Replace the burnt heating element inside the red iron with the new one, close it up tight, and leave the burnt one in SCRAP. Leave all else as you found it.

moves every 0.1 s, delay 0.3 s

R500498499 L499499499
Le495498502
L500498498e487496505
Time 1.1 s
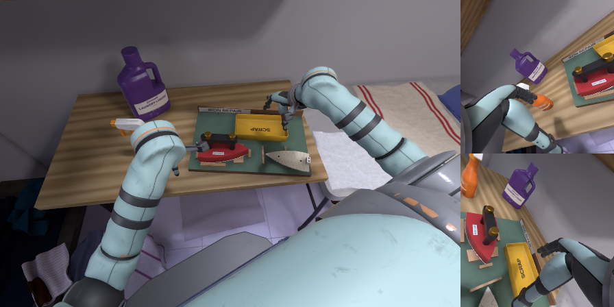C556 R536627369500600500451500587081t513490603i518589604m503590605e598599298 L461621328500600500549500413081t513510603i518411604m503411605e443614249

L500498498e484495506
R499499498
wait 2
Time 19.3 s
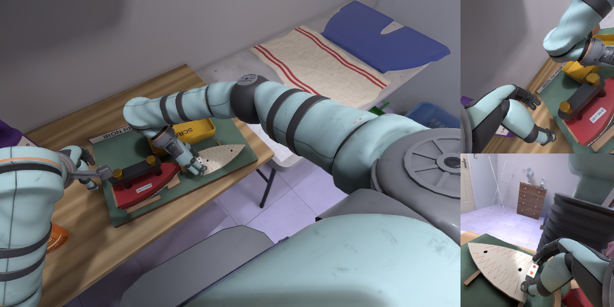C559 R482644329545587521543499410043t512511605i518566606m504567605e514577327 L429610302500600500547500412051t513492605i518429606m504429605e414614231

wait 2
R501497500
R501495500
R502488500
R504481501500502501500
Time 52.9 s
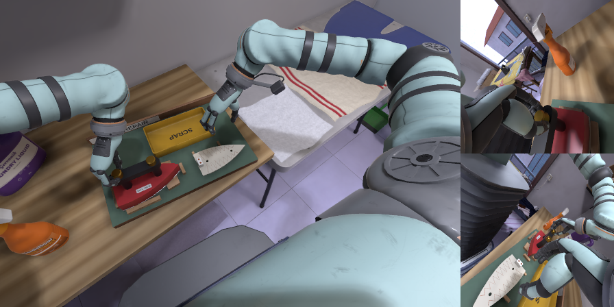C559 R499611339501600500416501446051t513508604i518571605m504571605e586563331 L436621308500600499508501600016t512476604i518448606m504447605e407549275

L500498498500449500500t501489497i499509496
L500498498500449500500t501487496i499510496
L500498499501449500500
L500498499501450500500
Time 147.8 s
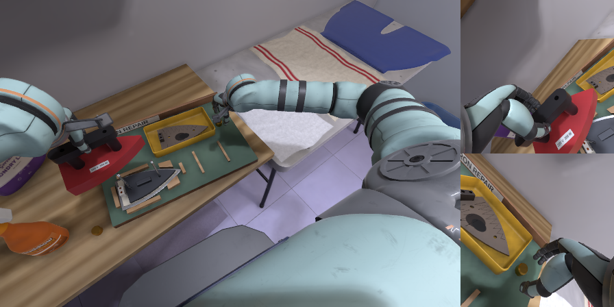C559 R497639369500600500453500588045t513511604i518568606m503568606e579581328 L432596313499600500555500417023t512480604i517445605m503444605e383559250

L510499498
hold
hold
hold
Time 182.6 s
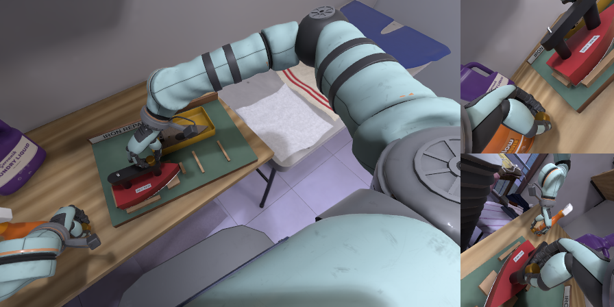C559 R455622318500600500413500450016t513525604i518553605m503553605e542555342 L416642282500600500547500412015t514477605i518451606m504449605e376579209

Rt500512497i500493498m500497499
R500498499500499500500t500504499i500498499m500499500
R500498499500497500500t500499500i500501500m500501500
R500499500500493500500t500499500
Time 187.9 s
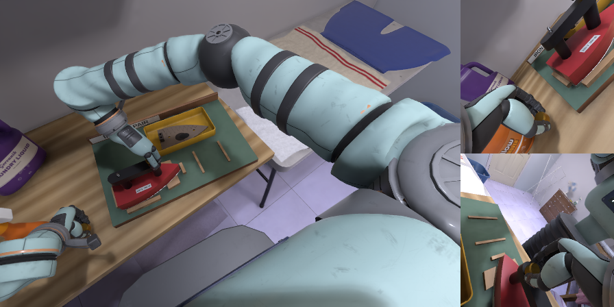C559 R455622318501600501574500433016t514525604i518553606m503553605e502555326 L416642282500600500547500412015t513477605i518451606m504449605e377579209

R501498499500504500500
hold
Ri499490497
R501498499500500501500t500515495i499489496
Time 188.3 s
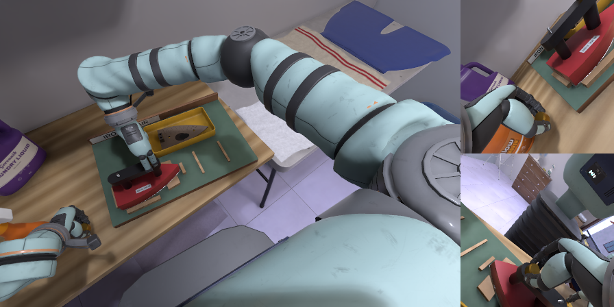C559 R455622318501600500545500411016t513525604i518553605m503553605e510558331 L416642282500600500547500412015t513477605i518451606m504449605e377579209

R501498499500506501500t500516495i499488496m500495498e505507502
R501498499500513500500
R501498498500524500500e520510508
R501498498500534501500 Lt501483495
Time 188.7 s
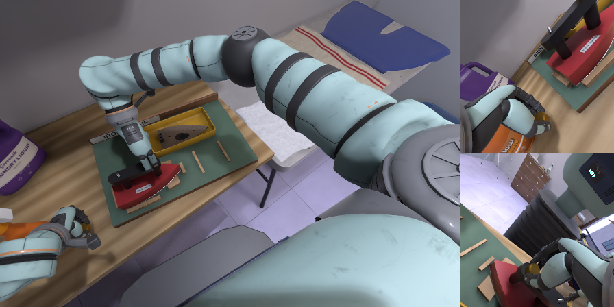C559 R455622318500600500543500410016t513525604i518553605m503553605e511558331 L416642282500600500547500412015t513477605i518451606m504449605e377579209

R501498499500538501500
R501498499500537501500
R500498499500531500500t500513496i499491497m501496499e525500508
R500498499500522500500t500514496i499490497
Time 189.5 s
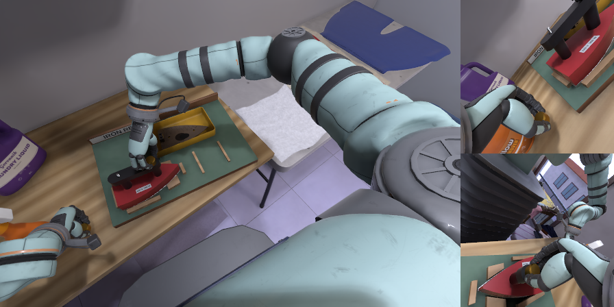C559 R455622318500600500462501407016t512524604i518552605m503553605e531563339 L416642282500600500547500412015t513477605i518451606m504449605e376579209

R500498499500500500500t500510497i500493498m500497499
R501498499500506500500t501513496i500491497
R501498499500514500500t501519494i499488496m501495498
R501498499500524500500t501517495i499490497e515493505
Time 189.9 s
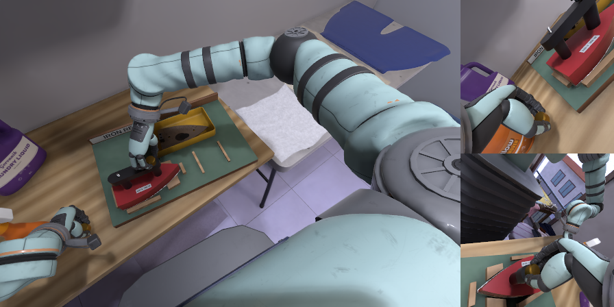C559 R455622318500600500461500408016t512524604i518552605m503553605e532563339 L416642282500600500547500412015t513477605i518451606m504449605e377579209

R501498499500533500500
R500498499500533500500t502516495i499490496m500495498
R500498499500529501500
R501498499500525501500
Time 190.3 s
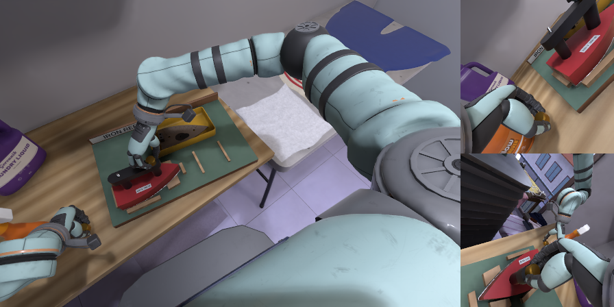C559 R455622318500600500436500423016t512524604i518552605m504553605e537561340 L416642282500600500547500412015t513477605i518451606m504449605e377579209

R501498499500521500500t503515496i499491497
R501498499500516500500
R501498499500511500500
hold
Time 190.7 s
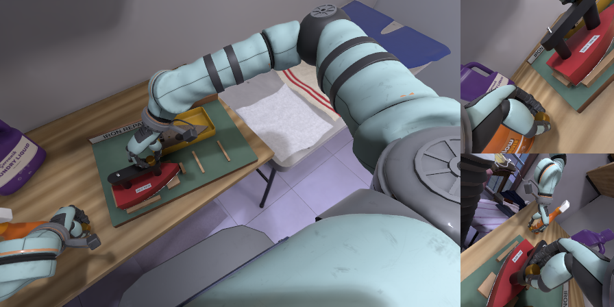C559 R455622318500600500410500456015t511524604i519552605m503553605e542555342 L416642282500600500547500412015t513477605i518451606m504449605e377579209

R501498499500502500500t503513496m500495498
Ri498492497
Rt503512496m500496498
Rt503511497
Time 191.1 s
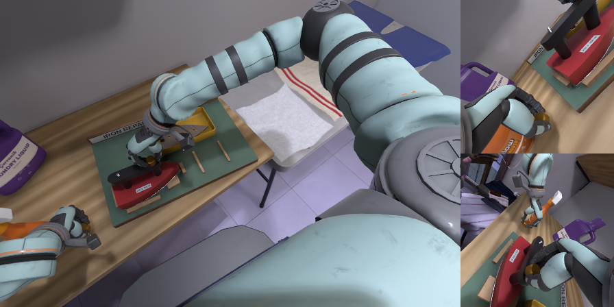C559 R455622318500600500405500469015t512525604i519552605m503553605e543553342 L416642282500600500547500412015t513477605i518451606m504449605e377579209

Rt503512496
Rt503516495i500489496m501495498
Rt503515495
R500497499t502513496i500491497
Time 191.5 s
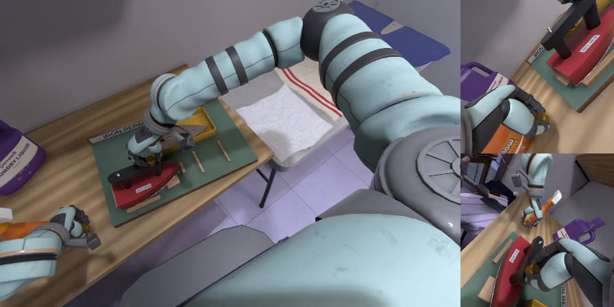C559 R455622317500600500405500469016t512524604i517552605m503553605e543553342 L416642282500600500547500412015t513477605i518451606m504449605e377579209

hold
Rt502514496
hold
R501498499500499500500t501507498i499496498m500498499
Rt500500499i500500501m500499500
R501497498500498500500t500499500i500501500m500501500
R501497499500496500500t500499500i500501500m500502500
R501499499501490500500t500499500i500502499m500503499
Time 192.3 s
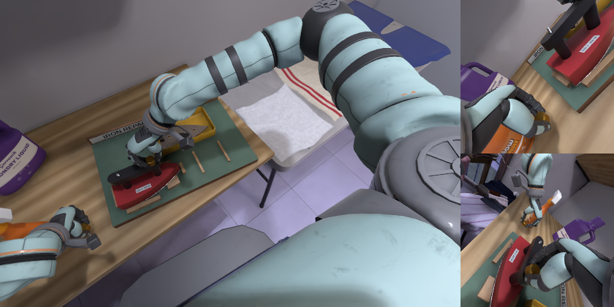C559 R454622318500600500405500469016t513524604i519552605m503553605e543553342 L416642282500600500547500412015t513477605i518451606m504449605e377579209

R501499499501482500500t500498500i500503500m500503500
R501499500500475500500t500495500i500506500m500505500
R501499500499468500500t500495500 Lm500504499
R501499499500461500500t500498500i499504500
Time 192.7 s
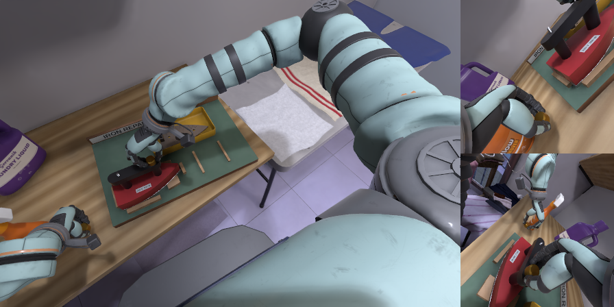C559 R454622318500600500408500461020t513522604i519554605m503555605e542553342 L416642282500600500547500412015t513477605i518451606m504449605e377579209

R501499499500455500500
R501498499500451500500
R501498499500449500500
R501498500500448500500e453497484
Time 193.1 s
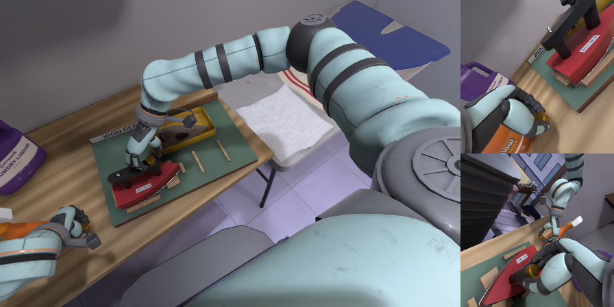C559 R454622318500600500436500423030t512517604i518559605m503560605e537559341 L416642282500600500547500412015t513477605i518451606m503448605e377579209

R501498500501448500500
R501498499501448499500
R501499499501448499500
R501499500502448500500
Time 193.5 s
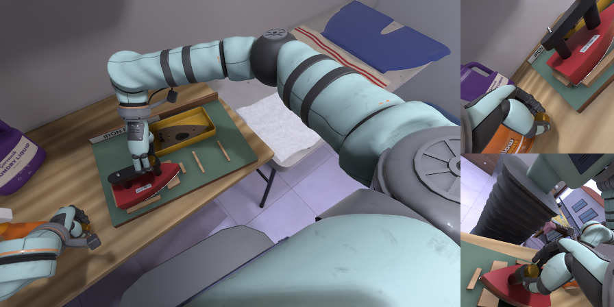C559 R455622318499600499507499400030t512518604i518560605m503560605e520562336 L416642282500600500547500412015t512477605i518451606m503448605e377579209

R502498500502448500500
R502498501502448500500
R501499501502449500500e487491491
R501499500501448500500e491486495
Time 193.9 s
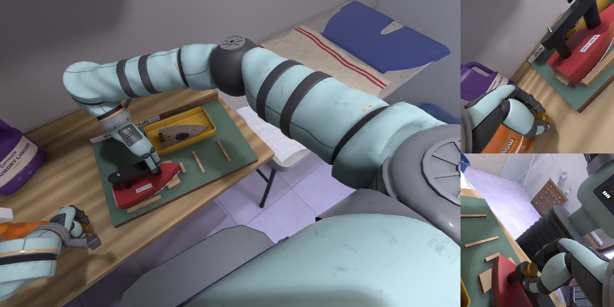C559 R455622318500600499576500435030t512518604i518560605m503560605e505560327 L416642282500600500547500412015t512477605i518451606m503448605e377579209

R501498500501448500500e497488500
R501498499501449500500e503493504
R502499499500449500500
R502499500500455500500
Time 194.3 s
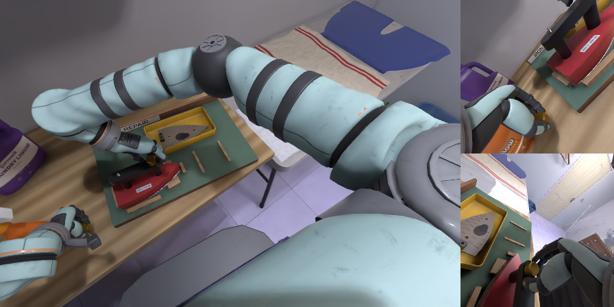C559 R454622318500600499600500509030t512518604i518560605m503560605e499557323 L416642282500600500547500412015t512477605i518451606m503448605e377579209

R501498500500465500500
R501498499500478500500
hold
hold
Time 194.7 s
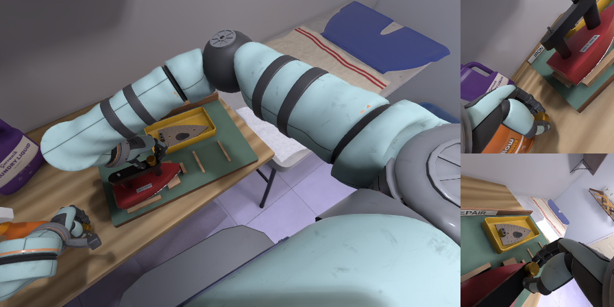C559 R454622318500600500566500575030t512518604i518560605m503560605e504558327 L416642282500600500547500412015t512477605i518451606m503448605e377579209

R501499500500500500500
hold
hold
hold
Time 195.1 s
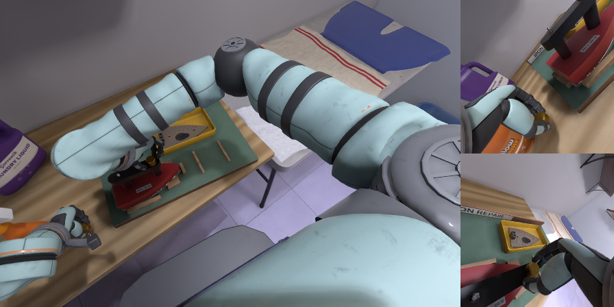C559 R454622318500600500550500587030t512518604i518560605m503560605e507561328 L416642282500600500547500412015t512477605i518451606m503448605e377579209

hold
R502499500
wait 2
Rt500502500i500498500m500498500
R501499500t500508500i500492500m500492500 Lm500505498
R501499500500501500500t500502500i500498500m500499500
Rt501509498i500494498m500498499
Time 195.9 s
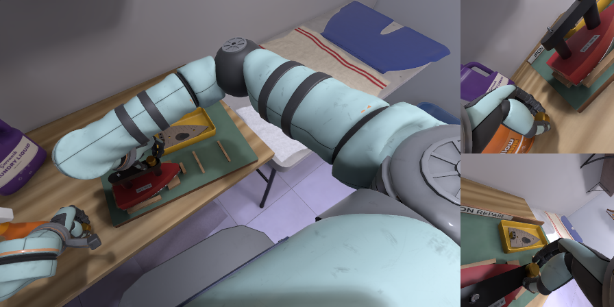C559 R454622318500600500550500587030t512518604i518560605m503560605e507561329 L416642282500600500547500412015t512477605i518451606m503448605e377579209

R501499499500502500500t502516495i500490496m500496498
R501499499500506500500t502523492i499485495m501492498
R502498500500521501500t501514496i499491498m500496499
R502498500501536501500t501512496
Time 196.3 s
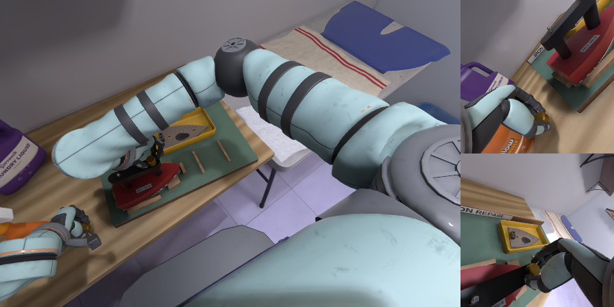C559 R454622318500600500551500586019t513524603i518555605m503556604e507561328 L416642282500600500547500412015t512477605i518451606m503449605e377579209

R502498500500542500500m500497499
R502498499500542500500t502515495i499490497m501496499
R502498499500534500500t502513496i499491497m501497499
R502498499500524500500
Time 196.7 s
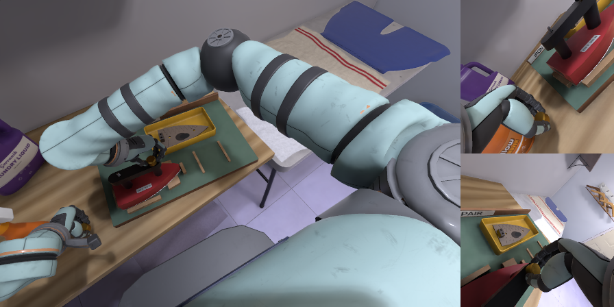C559 R454622318500600500580500560016t512526603i518554605m503555604e502556326 L416642282500600500547500412015t512477605i518451606m503449605e377579209

R502498499500513500500t504512496
Rt505514496i500490497m500496499
Rt506516494i499489496m500495498
Rt507519494i499487496m500494498
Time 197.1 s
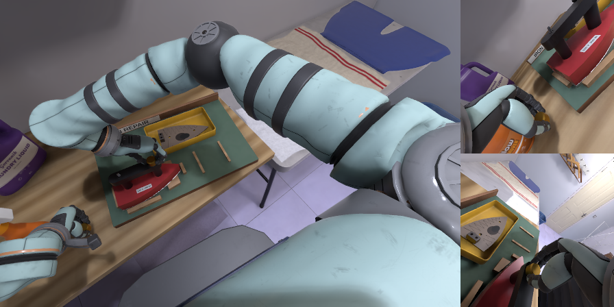C559 R455622318501600500598499519016t510526603i518554605m504555604e498552323 L416642282500600500547500412015t512477605i518451606m503449605e377579209

R501498499500501501500
R502498499500507501500t507518494
R502499499500513500500t507515494i499489496m500495498
R501499499500516500500t506512496i499491497m500497499
R502498499500517500500t506510497i499493498m500498499
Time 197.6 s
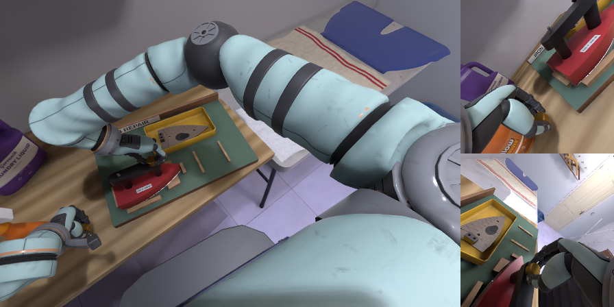C559 R454622318500600500599500517016t511526603i518554605m504555604e498552323 L416642282500600500547500412015t512477605i518451606m503449605e377579209

R502498500500511500500t506509498i499493498
R501499500t507509498
Rt507510497
hold
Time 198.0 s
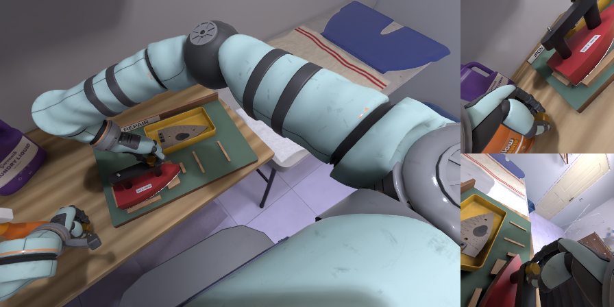C559 R455622318500600500600500493016t511526603i518554605m504555604e497551322 L416642282500600500547500412015t512477605i518451606m503449605e377579209

R502499500500501500500t508511497i499492498m500497499
R502498500500507500500t508513496i499491497m500496499 Lm501506497
R501498499500513501500t508514496i499490497
R502499499500517501500
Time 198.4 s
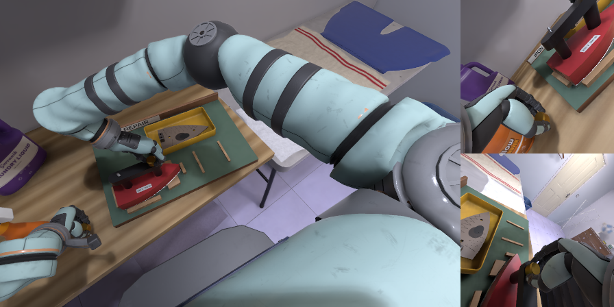C559 R454622318500600500600500492016t511526604i518554605m504555604e497552322 L416642282500600500547500412015t512477605i518451606m503449605e377579209

R502499500500517500500t508513496
R501499500500511500500
Rt509511497i498493498m500497499
Rt504508498
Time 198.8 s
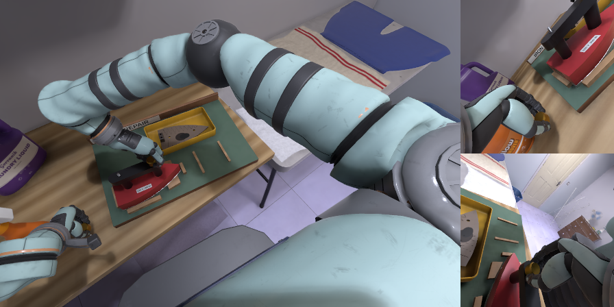C559 R455622318500600500596500472016t511526604i519554605m504555604e498552323 L416642282500600500547500412015t512477605i518451606m504449605e377579209

R501498498t502507498i499494498
Rt501506498
Ri499495499m500497499
R501499498500501500500t500506498
R501499498500507500500i499495498
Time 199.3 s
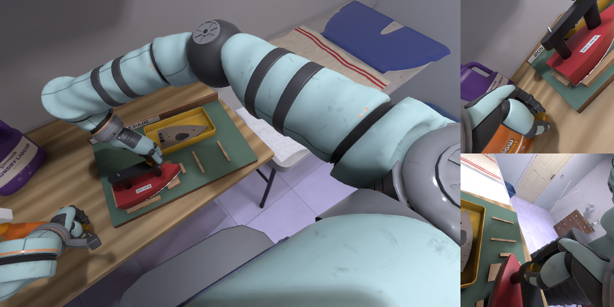C559 R455622318500600500594500466015t517527604i518554605m504555605e498552323 L416642282500600500547500412015t512477605i518451606m504449605e377579209

R500498498500513500500t500507498e504506502
R500498498500516501500
R501499498500517501500t501509497i499493498m500495498
R500499498500511500500t502512496i499492498m500494498
Rt503514495i499492497m500493497
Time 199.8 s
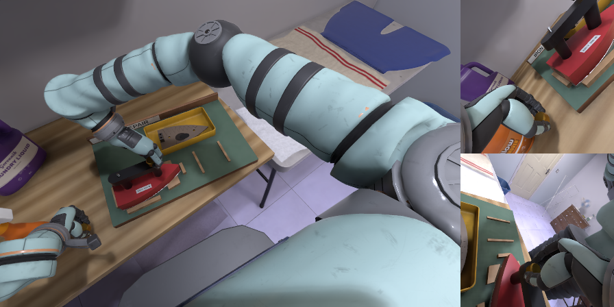C559 R455622319501600500590500457016t515526604i518554605m503556605e499553324 L416642282500600500547500412015t512477605i518451606m504449605e377579209

hold
Rt504513496
R499498497499501501500t504514495i499491497
R500498497500507501500t504515494i499490497m500492497e504507503
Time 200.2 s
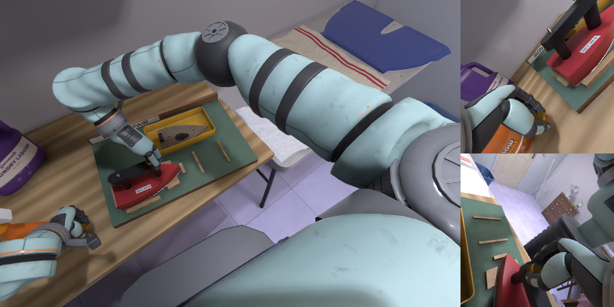C559 R455622319501600501582500443015t513527603i518553604m503556605e500553325 L416642282500600500547500412015t512477605i518451606m504449605e376579209

R500498497500513500500
R500499497500517500500i499491497e509511505
R499498497500517500500t504515495e511513505
R499498497500511500500
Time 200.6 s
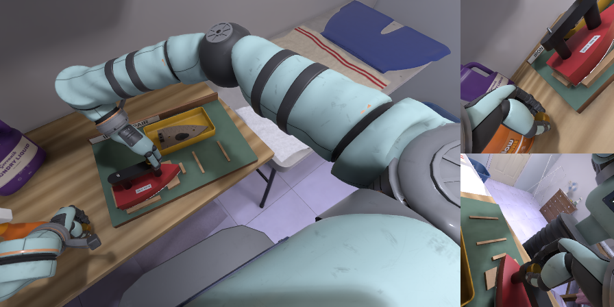C559 R455622319500600500578500437015t513527603i518552604m503556604e502554326 L416642282500600499547500412015t512477605i518451606m504449605e377579209

hold
Rt506513496i498493498
Rt506512496i498494498
Rt505509497i499495498m501495498
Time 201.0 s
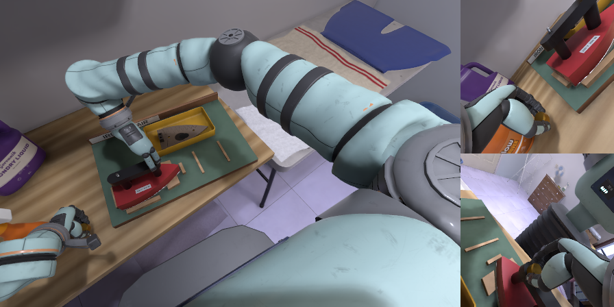C559 R455622318501600501565500424015t511527603i519552604m503556604e505558328 L416642282500600499547500412015t512477605i518451606m504449605e376579208

Rt502503499i500498499m500498499
R499498497t500499500i500501500m500501500
R499498497500501501500t500499500m500501500
Rt500498500i499502500m500502500
Rt500498500i499502500m500503500
Rt500493500i499506500m500506500
Rt501488501i499512501m500510501
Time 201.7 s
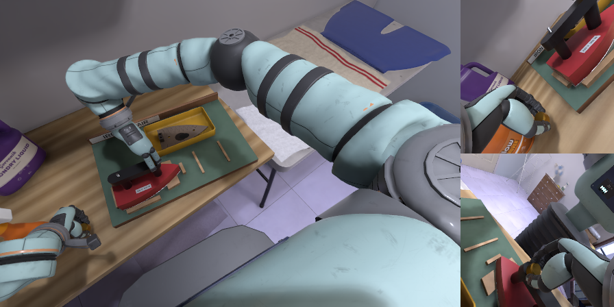C559 R455622318500600501564500424018t511525603i520554604m503557604e506558328 L416642282500600500547500412015t512477605i518451606m504449605e377579209

Rt501489501i499512501m500508501
Rt501492501i499507500m501504500
hold
hold
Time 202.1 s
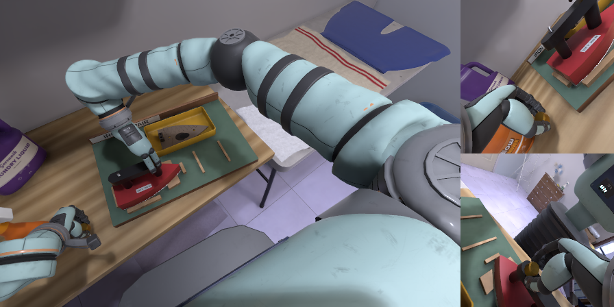C559 R455622318500600500564500423031t511519604i519561605m503564605e506558329 L416642282500600500547500412015t512477605i518451606m504449605e377579209

hold
R502497499
R502495499
R501490500
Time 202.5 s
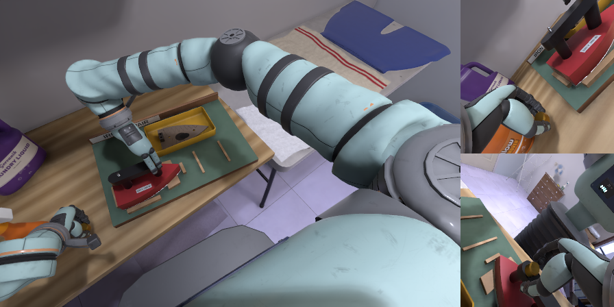C559 R455622318500600500564500423044t512511605i518568605m504568605e506558329 L416642282500600500547500412015t512477605i518451606m504449605e377579209

R502484500 L502497500
R509478502499503500500 L502490501
R517475507500506500500 L503480502
R529483513500509500500 L505467504
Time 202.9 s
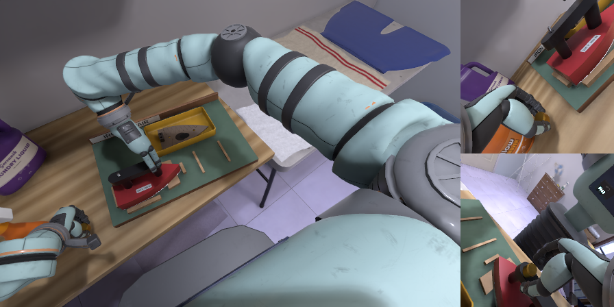C559 R455618318500600501564500423045t512511605i518568605m504568605e507555330 L416642282500600500547500412015t512477605i518451606m504449605e377579209

R540494518499512500500 L507457507t503482494m500505498e494482514
R544499520499515500500 L511453513500498500500e496483524
R544499520500518500500 L516455519500496500500e500488536
R544498520500519499500 L523465528500495500500e508497550
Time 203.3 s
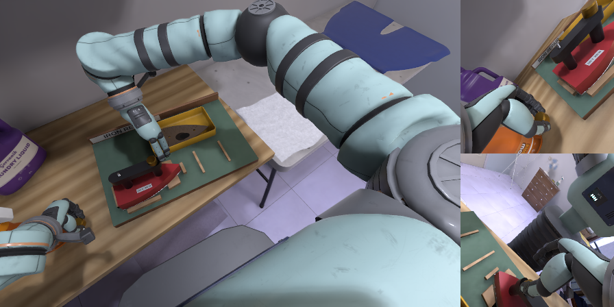C559 R466611324500600500553501415045t512511605i518568605m504568605e522551338 L418629284500600500547500412015t513477605i518451606m503449605e375574213

R544499520499519499500 L528477535500493500500e517504559
R544499520499518500500 L530488537500492500500
R544499519500518500500 L528496534500493501500
R541498517500519499500 L522499525500494501500
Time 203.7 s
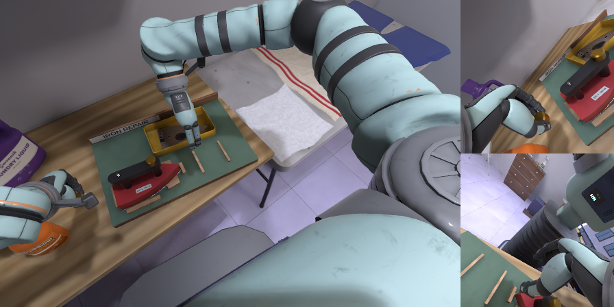C559 R482611332500600501531501405045t512511605i518568605m504568605e539550342 L425615294501600500553500415014t513477605i518451606m503449605e376571226

R535498515500519499500 L514499515500496500500t501483495
R525499511500518500500 L506499506
R516498506500517500500 L501498501
R507498502500511500500 L499498499501500500500
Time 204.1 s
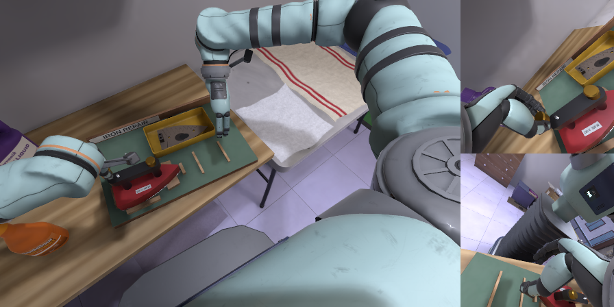C559 R501611340500600500502500400045t512511605i518568605m504568605e561548341 L435614307500600499561499421014t514477605i518451606m503449605e385573247

hold
hold
hold
R500498499 L500499498
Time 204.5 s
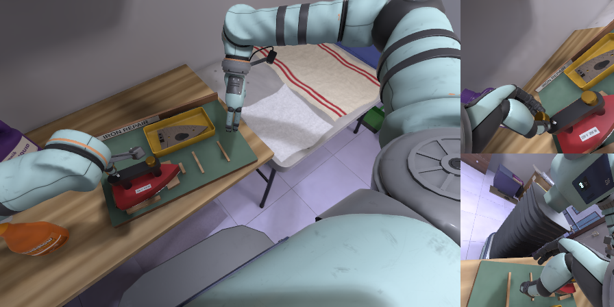C559 R507611343499600500482500402045t512511605i518568605m504568605e572547339 L436613309500600500562500421015t513477605i518451606m503449605e387573250

hold
R500498498
R499498498 L500498497
R499498498
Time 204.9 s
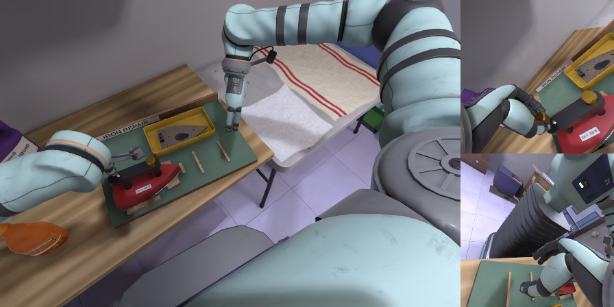C559 R507611343500600500482500402045t512511605i518568605m504568605e572547339 L436614308500600500562500421015t513477605i518451606m503449605e387573250

hold
hold
L501506501
L502513502
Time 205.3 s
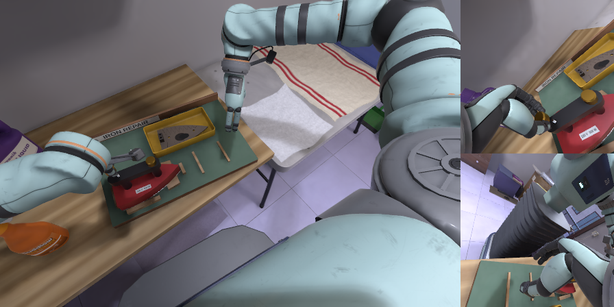C559 R507611343500600500483500402045t512511605i518568605m504568605e572547339 L436614308500600500562500421015t513477605i518451606m503449605e387573250

L502513501
L501511500
L500508499
L500506499t500483495m501505498
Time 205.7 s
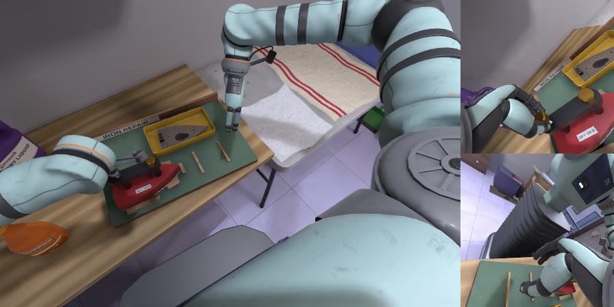C559 R507611343500600500483500402045t512511605i518568605m504568605e572547339 L436618309500600499562500421015t513477605i518451606m503449605e388576250

L500503499
hold
hold
L500500499500507500500
